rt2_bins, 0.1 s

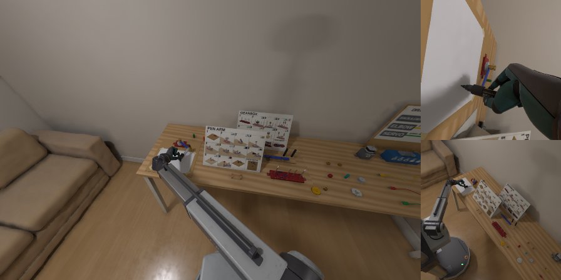R 652 511 101, 51 -59 -63, 77 64 3, 0, tips 15 36 122, 16 62 122, 7 33 70, -8 29 64, -17 31 57. Base. Camera 35 186 872, 72 11 -68, 16 -99 0

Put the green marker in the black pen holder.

0 128 128 126 128 128 128 255 128 128 128 128 128 128 128 128 128 128 128 128 128 128 128 128 128 128
